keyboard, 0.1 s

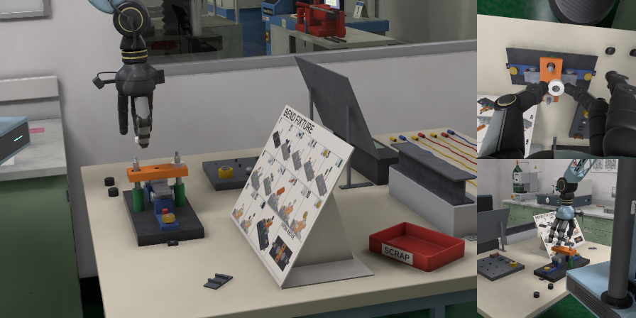R -250 435 1765, 1 100 0, -27 0 96, 26, tips 0 -27 176, 30 98 175, 0 23 178, -30 95 176. Base. Camera 642, -1 27 96, 100 4 0

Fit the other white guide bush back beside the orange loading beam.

> a5 s6 x15 index 0 -2 1
